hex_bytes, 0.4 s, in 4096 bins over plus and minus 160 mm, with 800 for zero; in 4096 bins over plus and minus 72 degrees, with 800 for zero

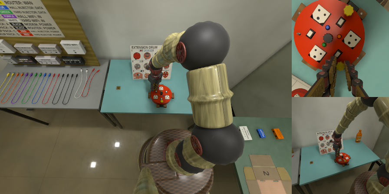R 63 794 482, 0 100 0, -78 0 -63, 18. Base. Camera 856, 0 89 45, 100 0 0

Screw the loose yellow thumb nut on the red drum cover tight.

80580180180A8078C6CA3800800800
